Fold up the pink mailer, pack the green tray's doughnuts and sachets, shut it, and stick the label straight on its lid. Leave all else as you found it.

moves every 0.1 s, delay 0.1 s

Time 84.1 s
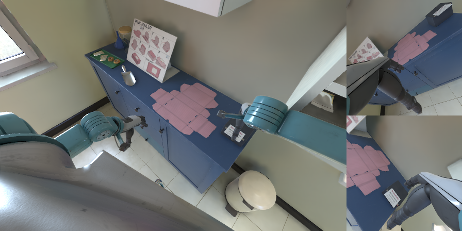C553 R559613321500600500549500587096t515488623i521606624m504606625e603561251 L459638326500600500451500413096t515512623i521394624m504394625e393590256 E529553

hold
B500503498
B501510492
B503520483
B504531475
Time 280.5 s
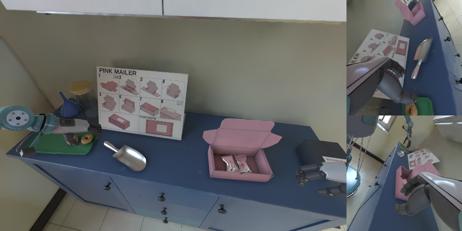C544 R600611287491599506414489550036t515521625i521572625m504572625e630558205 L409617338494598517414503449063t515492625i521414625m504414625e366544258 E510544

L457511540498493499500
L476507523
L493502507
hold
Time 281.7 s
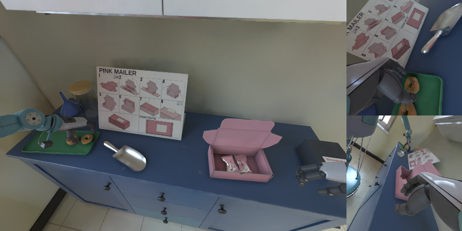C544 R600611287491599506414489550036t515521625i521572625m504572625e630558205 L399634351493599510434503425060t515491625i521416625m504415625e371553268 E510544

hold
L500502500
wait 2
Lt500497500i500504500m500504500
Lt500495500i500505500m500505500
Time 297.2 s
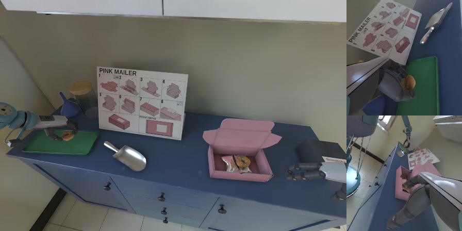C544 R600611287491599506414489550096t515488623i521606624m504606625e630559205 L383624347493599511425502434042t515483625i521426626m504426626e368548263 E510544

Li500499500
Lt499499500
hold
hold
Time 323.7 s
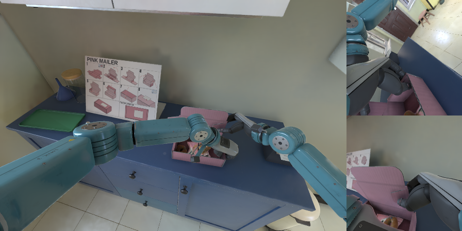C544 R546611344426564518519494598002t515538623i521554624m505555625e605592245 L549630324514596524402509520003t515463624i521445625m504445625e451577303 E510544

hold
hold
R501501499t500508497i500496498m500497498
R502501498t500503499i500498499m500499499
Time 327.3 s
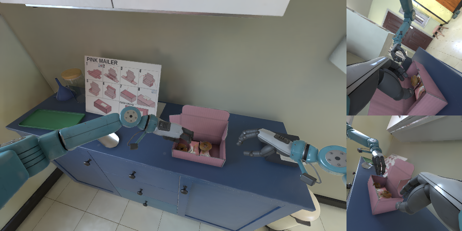C544 R561613320453585523444451567023t515527624i521566626m504566626e618584226 L499617335547586520412542524034t515478624i521429625m504429625e403579291 E510544

R474506498517480485500 L459500515488492499500
R473505499518481485500 L474497515478485498500
R474506499518481485500 L483497515473482498500
R473505500517481485500 L484496516473481497500
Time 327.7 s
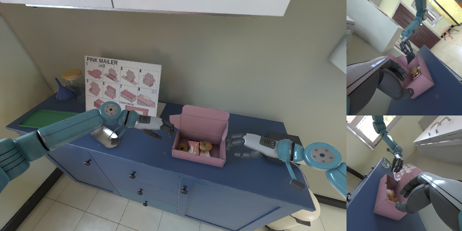C544 R551615320463587533421452538023t515527624i521566626m504566626e614588231 L489616340546588506412547496034t515478624i521429625m504429625e397577289 E510544

R467505504511485485500 L485496517473481497500
R460503509506490486500 L488495519472481497500
R454502513500495488500 L493494523472481497500e505490510
R450501516496498488500 L498492527473481497500
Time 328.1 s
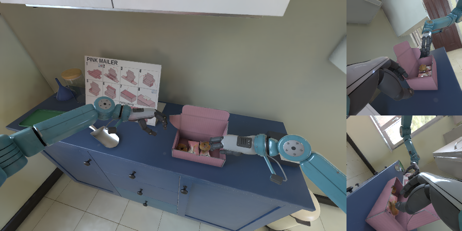C544 R533617325477591535407469520023t515527624i521566626m504566626e607590244 L484613349553583481423538449034t515478624i521429625m504429625e397574291 E510544

R449501518495500488500 L502492531473481498500
R449501518495500488500 L507494533473481498500
R450501517496500489500 L518496538473481497500
R452502516496500490500 L528497539475482497500
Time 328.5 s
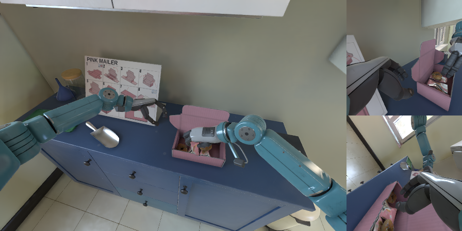C544 R514618331491595529403485521023t515527624i521566626m504566626e590589264 L488611362562571467439517422034t515478624i521429625m504429625e407571299 E510544

R459504512 L534499523484489499500
R468506508 L532500503e519496509
R482504504 L520500495500499500500e505498503
L507500497
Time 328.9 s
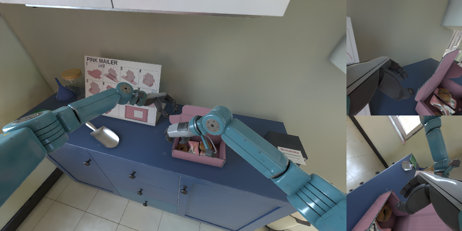C544 R500620335496596527403490521023t515527624i521566626m504566626e577588271 L500610366566565464447506415034t515478624i521429625m504429625e417569304 E510544

R500500500
hold
L500500500
Le501506498
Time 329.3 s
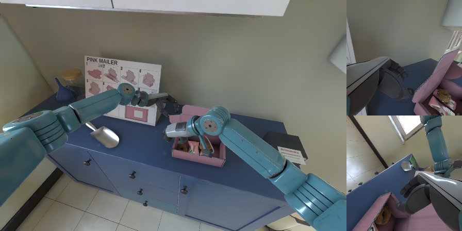C544 R501620335496596527403490521023t515527624i521566626m504566626e577588271 L500610366566566464448507415034t515478624i521429625m504429625e417569304 E510544

Le503512496
Le505515495
Le507515494
L500500500e508515494
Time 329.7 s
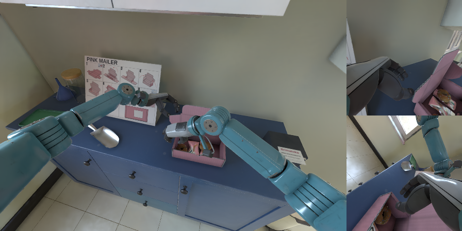C544 R501620335496596527403489521023t515527624i521566626m504566626e577588271 L500610366566566464447507415034t515478624i521429625m504429625e419575302 E510544

Le508515494
Le509515494
Le508511495
hold
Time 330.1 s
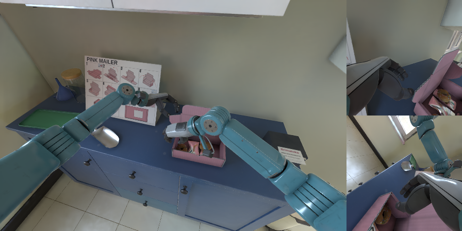C544 R501620335496596527403489521023t515527624i521566626m504566626e577588271 L500610366566566464448507415034t515478624i521429625m504429625e423580299 E510544

hold
R499502500498500499500
R497507500491500496500
R495511499484501493500
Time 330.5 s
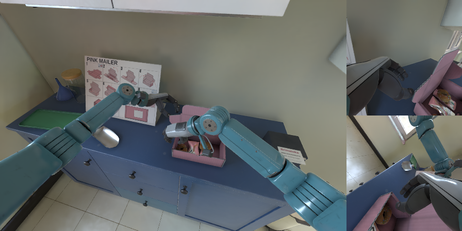C544 R500621335498597522403493522023t515527624i521566626m504566626e575587273 L500610366566566464447507415034t515478624i521429625m504429625e423581299 E510544

R494516498482501493500
R495519498484501494500
R497522498489501495500
R498524499494501497500
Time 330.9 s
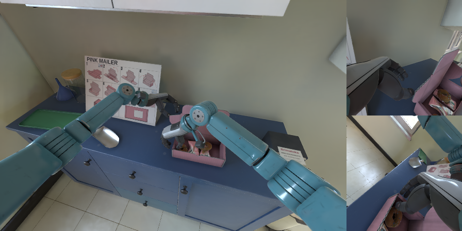C544 R499629333507600500403507523023t515527624i521566626m504566626e566584277 L500610366566566464447507415034t515478624i521429625m504429625e423581299 E510544

R498522500
R499517500500500499500
R500509503503500499500
R501503507505500499500
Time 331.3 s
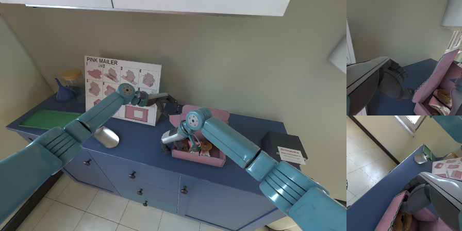C544 R498636334509600499403509524023t515527624i521566626m504566626e563585277 L500610366566566464447507415034t515478624i521429625m504429625e423581299 E510544

R502500509507500498500
R503498509508500499500
R503494505509499502500
R502489500510499506500
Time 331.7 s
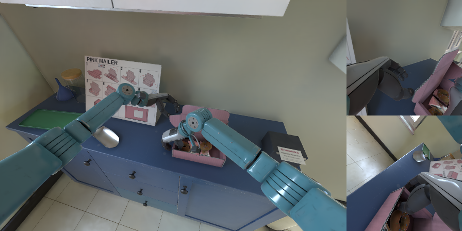C544 R499635337509599510403506524023t515527624i521566626m504566626e566586276 L500610366566566464447507415034t515478624i521429625m504429625e423581299 E510544

R504487495513498508500
R506488492514497509500
R505492495509498506500
R502497498
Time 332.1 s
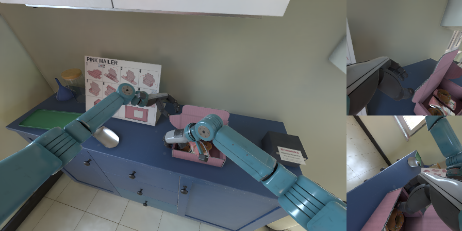C544 R501630336498596527403492521023t515527624i521566626m504566626e575591270 L500610366566566464447507415034t515478624i521429625m504429625e423581299 E510544

hold
hold
Rt500501500i500499500m500499500
Rt500506500i500494500m500494500
R499499501
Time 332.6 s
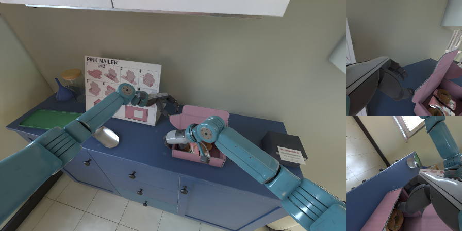C544 R501630336498596527403492521022t515528624i521565626m504565626e575591269 L500610366566566464447507415034t515478624i521429625m504429625e423581299 E510544

Rt500505500i500494500m500494500
Rt500504500i500494500m500494500
Rt500504500i500494500m500494500
R500501500t500504500i500493500m500494500
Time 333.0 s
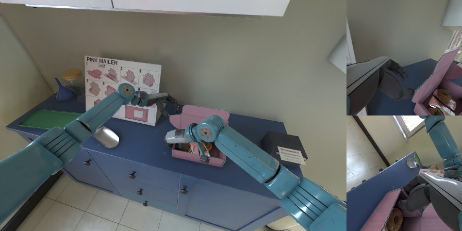C544 R500630336498596527403492521008t515534625i521557626m504557626e575591270 L500610366566566464447507415034t515478624i521429625m504429625e423581299 E510544

R500502500t501507498i500494498m500497498
R501504500t503523491i499485493m500493496 L499500499500499500500
R501506500t505536481i498477487m501489493 L497501494499497500500
R500506500t505539478i498475486m501487493 L494502487499495500500
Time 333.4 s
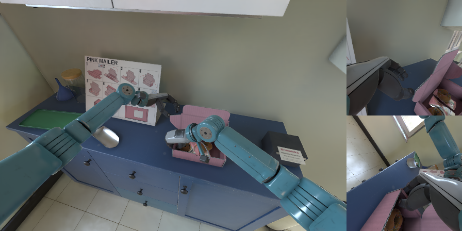C544 R500630336498596527403492521004t515536624i521555626m504555625e575591269 L500610366567566465449506414034t515478624i521429625m504429625e421581298 E510544

R500507499t505539478i498473485m501486492 L493503482499491500500
R500507499m501486493 L495503480500487500500
L500502479500486499500
Rm500486493 L505501480499487499500
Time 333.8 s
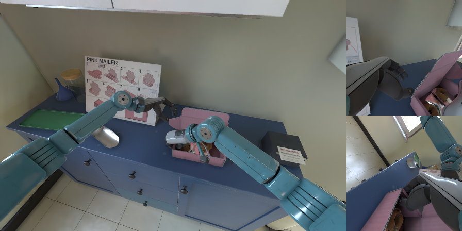C544 R500630336497596528403491521003t515537624i521554625m507555625e575591270 L497611359571566475462506408032t515476624i521429625m504429625e409585290 E510544

L510501484499489498500t501503501
L513500488500492498500
L515500492500495499500t502503501
L516500496t503503501
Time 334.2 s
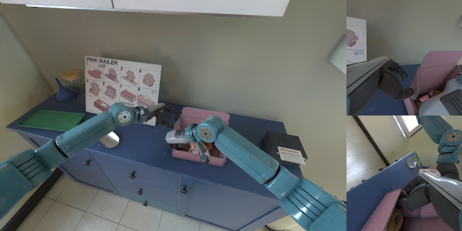C544 R500630336497596528403491521003t515537624i521554625m507555625e575591270 L501611353575564485476507403033t514477624i521429625m504429625e407588287 E510544

L511500498
hold
hold
Lt502501500
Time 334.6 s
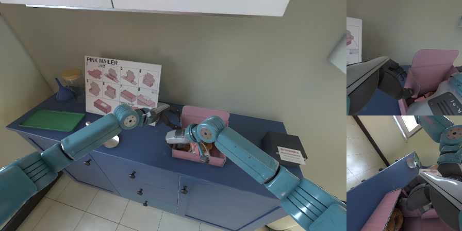C544 R500630336497596528403491521003t515537624i521554625m507555625e575591270 L505611352575564486477506403035t515479625i521429625m504429625e409589287 E510544

hold
Rt506538479i498474486 Lt502500499
L502501500t500493499i500505500m500505500
L506501498501499500500
L509501497501498500500t500495500i500505500m500505500
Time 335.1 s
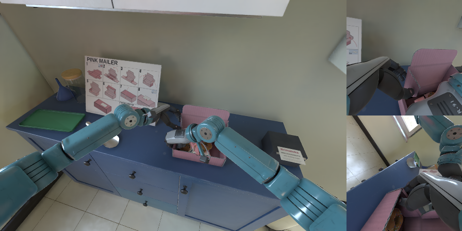C544 R501630336498596528403491521003t515537624i521554625m507555625e575591270 L506611351576564487478507403027t515475624i521432626m504433625e409590287 E510544

L510501499t500496500i500500499m500505500
L510501500t500495500i500499500m500499500
L508501501m500499500
L507500501t501497499i500501500m500502499
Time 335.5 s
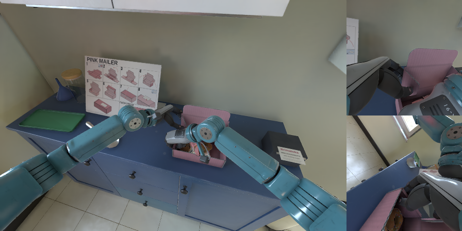C544 R501630336498596528403491521003t516537624i521554625m507555625e575591270 L510611351576564488478507403024t514471624i521432625m504433625e412591287 E510544

L506500502t501495498i500504499m500504499
L504501503t501496499m500504499
L503500504t501496499
Rt506539478 L503500503i500502500m500502500
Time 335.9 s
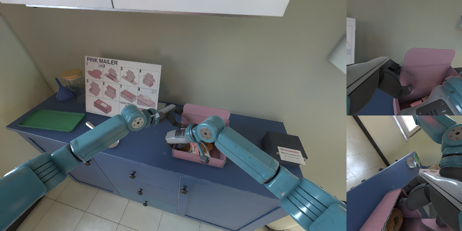C544 R501630336498596528403491521003t516537624i521554625m507555625e575591270 L511611352576564488478507403018t515469623i521435624m504437625e414591288 E510544

Lt501495499i500502500m500502500
Lt501494499i500503500m500502500
Lt501493499i500504499m500503499
Lt501492498i500505499m500504499
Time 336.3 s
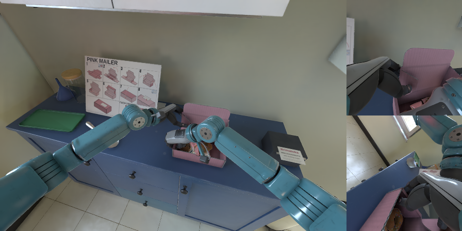C544 R501630336498596528403491521003t516537624i521554625m507555625e575591270 L512611352576564488478507403014t515467623i521437625m504438625e414591288 E510544

Lt501492498i500505499m500505499
Lt501491498i499506499
Lm500504499
Lt500491498i500505499m500505499
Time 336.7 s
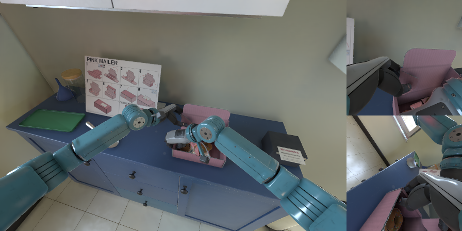C544 R500630336498596528403491521003t516537624i521554625m507555625e575591270 L512611352576564488478507403007t515463623i521441624m504441624e414591288 E510544

Li500505499
Lt500492498i500505499m501505499
Li500505499m501505499
Lt500492497i500505498
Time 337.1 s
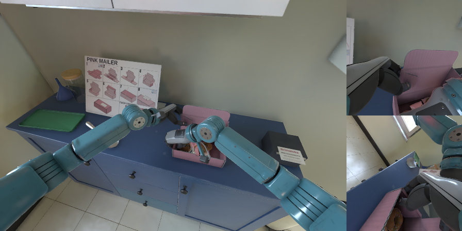C544 R500630336498596528403491521003t516537624i521554625m507555625e575591270 L512611352576564488478507403003t515461623i521443624m504443625e414591288 E510544

Lm500505498
hold
Lt499491497
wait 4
Rt507539478
hold
hold
L499501500t500496498i500502499m500502499
L498501499t500499500i500501500m500501500
L496501498t500501500i500499500m500499500
